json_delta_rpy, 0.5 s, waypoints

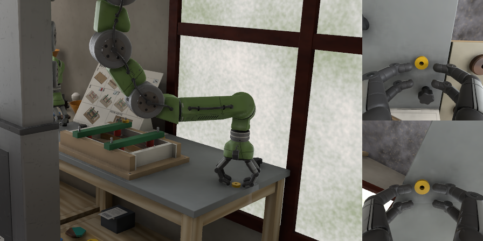R 420 -380 778, 0 -1 -100, -50 86 -1, 36, tips 18 -26 130, 18 26 130, -18 27 130, -18 -26 130. L 340 530 793, 0 0 -100, 0 100 0, 37, tips 18 26 131, 18 -26 131, -18 -25 130, -18 26 131. Base. Camera -748 -1203 1333, 71 66 -24, 68 -73 4

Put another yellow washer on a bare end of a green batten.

{"right": {"position": {"x": -0.8, "y": 0.0, "z": -3.1}, "rotation": {"roll": 0.4, "pitch": 0.1, "yaw": -0.1}, "grip": 0.09, "thumb": {"thumb_x": 0.0, "thumb_y": 6.3, "thumb_z": -0.9}, "index": {"index_x": 0.0, "index_y": -8.0, "index_z": -2.2}, "middle": {"middle_x": 0.0, "middle_y": -9.2, "middle_z": -2.2}, "ring": {"ring_x": 0.0, "ring_y": 8.5, "ring_z": -1.9}}, "left": {"position": {"x": -1.5, "y": -2.5, "z": -15.1}, "rotation": {"roll": -0.1, "pitch": -0.2, "yaw": -0.8}, "thumb": {"thumb_x": 0.0, "thumb_y": 0.6, "thumb_z": 0.3}, "index": {"index_x": 0.0, "index_y": 0.2, "index_z": 0.0}, "middle": {"middle_x": 0.0, "middle_y": -0.2, "middle_z": 0.1}, "ring": {"ring_x": 0.0, "ring_y": -0.1, "ring_z": -0.5}}, "base": {"forward": 0.3, "left": -0.1, "turn_left": 0.0}}
